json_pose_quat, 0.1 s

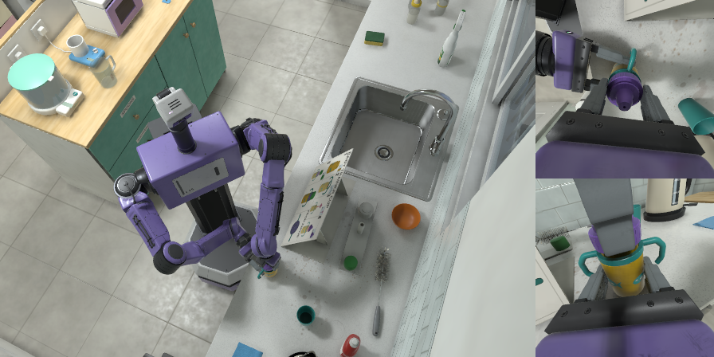R 464 90 40, 93 30 -21, 31 -95 0, 60. L 468 93 108, 0 1 -100, 88 47 0, 58. Base. Camera 940 -27 1735, -43 15 -89, 44 89 -6
{"right": {"position": [0.464, 0.090, 0.040], "rotation": [0.098, -0.767, -0.120, -0.622], "gripper": 0.060}, "left": {"position": [0.468, 0.093, 0.108], "rotation": [0.001, -0.517, -0.856, -0.003], "gripper": 0.058}, "base": [0.000, 0.000, 0.000]}

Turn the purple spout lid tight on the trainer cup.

{"right": {"position": [0.465, 0.091, 0.040], "rotation": [0.098, -0.767, -0.121, -0.622], "gripper": 0.050}, "left": {"position": [0.468, 0.093, 0.107], "rotation": [0.000, -0.772, -0.636, -0.003], "gripper": 0.051}, "base": [0.000, 0.000, -0.001]}
